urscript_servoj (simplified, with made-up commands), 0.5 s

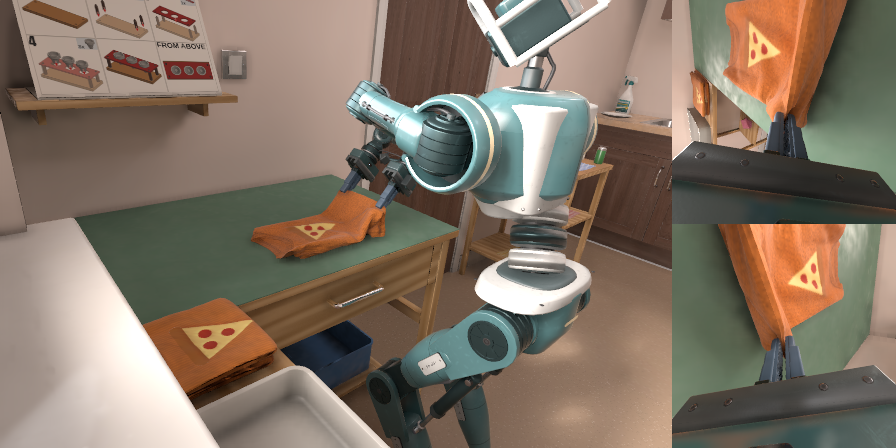R joints 76 24 -89 76 111 -51 -142, 526 27 83, -1 68 -74, -1 74 68, 6. L joints 98 -13 -120 81 103 -104 89, 375 21 81, 0 68 -73, 2 -73 -68, 4. Torso joints 352. Base. Camera -426 892 516, 69 -61 -39, -64 -77 7
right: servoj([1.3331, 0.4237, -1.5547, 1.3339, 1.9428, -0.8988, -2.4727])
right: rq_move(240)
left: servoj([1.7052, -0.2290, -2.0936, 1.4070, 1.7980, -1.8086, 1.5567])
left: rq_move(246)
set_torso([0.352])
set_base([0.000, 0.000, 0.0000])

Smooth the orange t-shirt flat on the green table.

right: servoj([1.3432, 0.4563, -1.5932, 1.3399, 1.9224, -0.9199, -2.4766])
right: rq_move(242)
left: servoj([1.6735, -0.2707, -2.0893, 1.3428, 1.7868, -1.7558, 1.5421])
left: rq_move(255)
set_torso([0.351])
